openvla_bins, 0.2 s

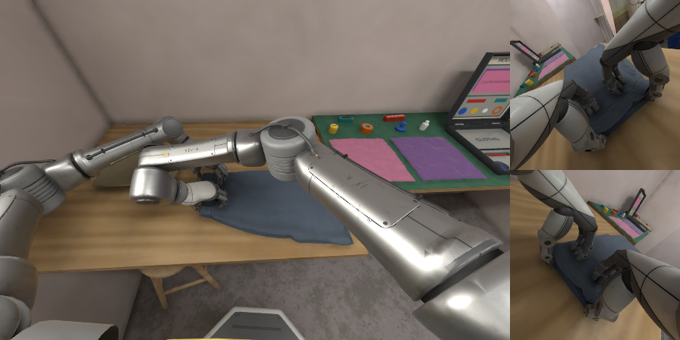R -156 114 654, 1 61 79, 89 -37 28, 47, tips 13 18 134, 25 81 135, 7 82 134, -11 82 131. L -162 44 717, 3 76 65, -99 -6 11, 48, tips 13 -17 134, 25 -80 135, 7 -82 134, -11 -82 131. Base. Head 3 48. Camera 1357, 0 -67 -74

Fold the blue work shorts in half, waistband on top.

130 127 129 128 128 128 98 128 130 129 128 126 128 128 125 128 128 126 128 130 128 128 128 128 128 98 128 127 128 128 130 128 129 130 128 128 130 128 128 128 128 128 128
